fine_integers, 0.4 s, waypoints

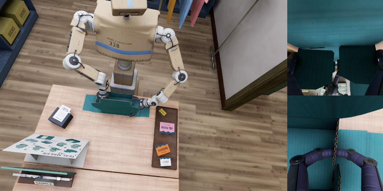R 414 -110 37, 42 2 -91, 5 -100 0, 0, tips 0 -8 130, 0 7 130. L 374 113 20, 3 -74 -67, 100 5 -1, 126, tips 0 88 137, 0 -83 140. Base. Camera 878 110 1303, -43 7 -90, -11 99 13
41364,-10957,3705,-30554,-722,-6814,0,0,-848,13003,0,658,13023,37356,11297,1961,16708,17696,-7573,12610,0,8758,13693,0,-8257,14007,0,0,0

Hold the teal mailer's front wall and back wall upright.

41038,-10917,4721,-30541,-742,-6797,764,0,-1415,12994,0,1197,13024,37184,11284,1675,16708,17696,-7772,12610,0,7679,14229,0,-6791,14554,10,8,0
